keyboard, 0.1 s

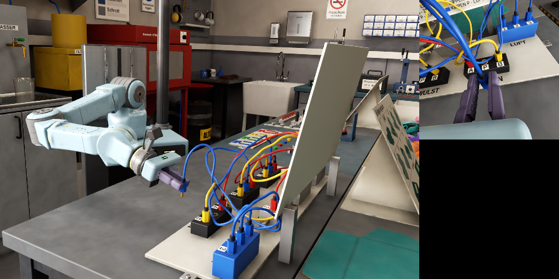R -56 301 787, 81 31 -49, -52 0 -86, 15. Camera 393, 1 24 97, 100 -4 0

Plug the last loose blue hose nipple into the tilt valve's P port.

> d9 f4 s1 k1 l1 x15
